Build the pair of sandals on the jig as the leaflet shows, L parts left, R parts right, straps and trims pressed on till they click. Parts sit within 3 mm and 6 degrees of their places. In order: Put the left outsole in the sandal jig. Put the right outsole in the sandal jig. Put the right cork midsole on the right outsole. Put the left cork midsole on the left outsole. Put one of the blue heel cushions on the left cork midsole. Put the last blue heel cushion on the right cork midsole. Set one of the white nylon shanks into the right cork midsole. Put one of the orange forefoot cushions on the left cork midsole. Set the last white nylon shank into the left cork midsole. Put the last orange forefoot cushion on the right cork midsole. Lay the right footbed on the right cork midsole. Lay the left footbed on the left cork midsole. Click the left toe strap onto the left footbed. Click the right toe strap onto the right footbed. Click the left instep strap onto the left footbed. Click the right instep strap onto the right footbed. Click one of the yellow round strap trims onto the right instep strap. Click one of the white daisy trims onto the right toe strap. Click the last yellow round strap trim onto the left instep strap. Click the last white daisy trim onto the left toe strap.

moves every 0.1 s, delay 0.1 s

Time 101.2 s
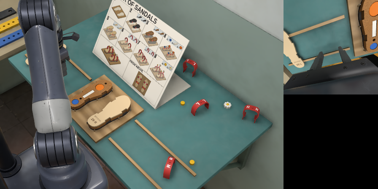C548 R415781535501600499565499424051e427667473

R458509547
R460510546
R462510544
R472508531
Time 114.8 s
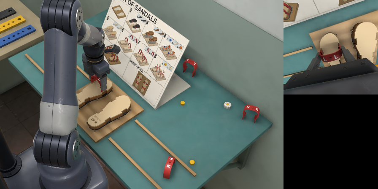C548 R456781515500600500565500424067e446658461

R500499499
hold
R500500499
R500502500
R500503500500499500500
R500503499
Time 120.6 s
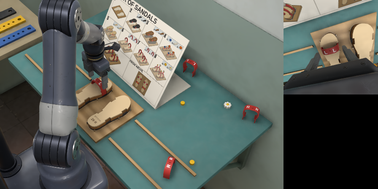C548 R458774511500600500570500429076e446655454

R535485452499474501500
R536491451499470500500
R538496450498466500500
R539499449498464500500
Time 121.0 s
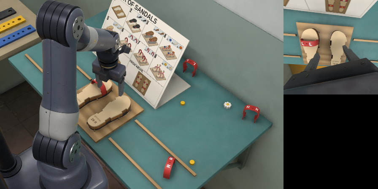C548 R473770491499600498594501465079e450649440

R538501449498462500500
R537503450498461499500
R537505451498461499500
R538506450498461498500
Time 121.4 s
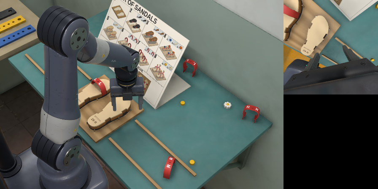C548 R489771470500600496598501522079e453648431

R538507450498461498500
R538508450498462498500
R538509451498464498500
R538510450498466498500
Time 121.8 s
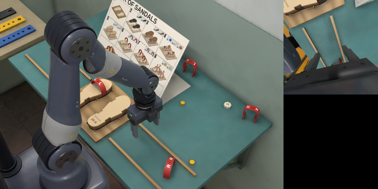C548 R502774451503600496575500566079e457648427

R538512449498468498500
R535513454498473498500
R526510465499482498500
R516507478499490498500
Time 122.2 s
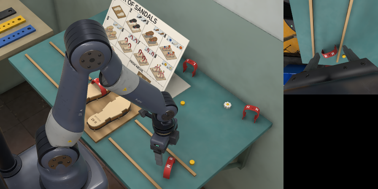C548 R518779430507600497539500592079e469650420

R507503490499495499500
R502501497
hold
hold
hold
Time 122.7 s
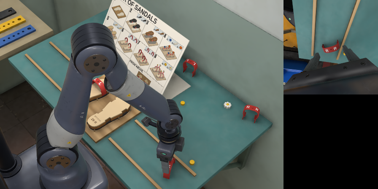C548 R520780427508600497535500594079e471651420

hold
R500500501
hold
hold
R500500500
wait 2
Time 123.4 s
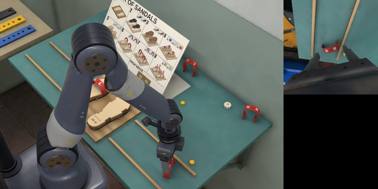C548 R520780428508600497535500594079e471651420

R499505500
R499510500
R500516500
R500521500
R499522500
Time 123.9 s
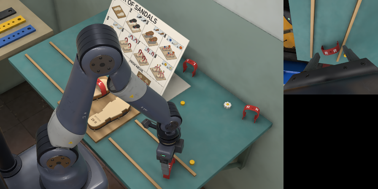C548 R520784428508600497535500594079e475653421

R499519500
R500510500
R500504499
hold
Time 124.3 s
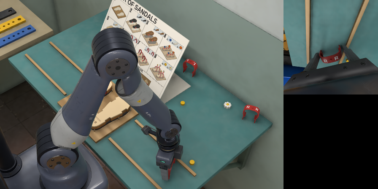C548 R520792428508600497535500594079e482657422

R499500500500500499479
R499499500
hold
hold
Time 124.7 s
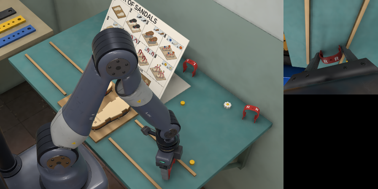C548 R520792428508600497535500594068e482657422

hold
hold
R500491500
R498482503500502500500
R486480520500515500500
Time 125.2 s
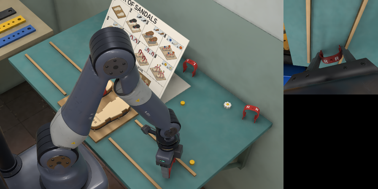C548 R520789428509600497535500594067e480656422

R474482537500529501500
R469485544500536500500
R470488541501538500500
R472490539501539501500
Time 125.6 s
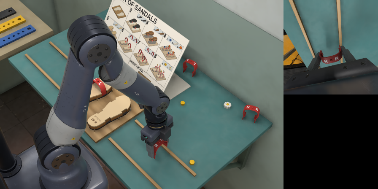C548 R508781445507600492576500565067e467651429

R474492536501539501500
R474494536501540501500
R474494535501539501500
R474495536501539501500
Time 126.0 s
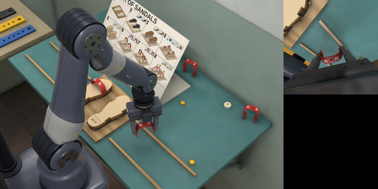C548 R498779459502600491598500518067e462650433

R474496537500539500500
R473497538500540500500
R471499540501540501500
R469502544501539501500
